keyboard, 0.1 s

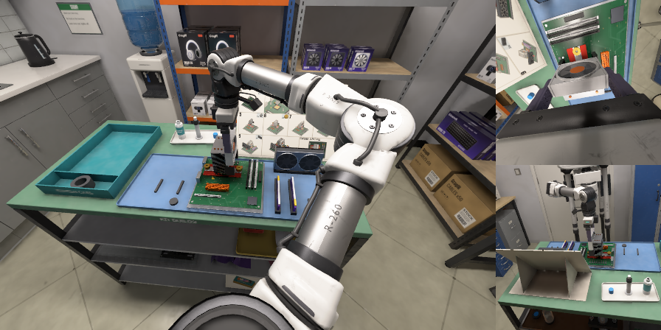R -56 364 514, 1 100 0, -10 0 -100, 92. Base. Head -11 43. Camera 540, 0 68 73, 100 0 0

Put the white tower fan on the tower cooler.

> f4 w1 x8
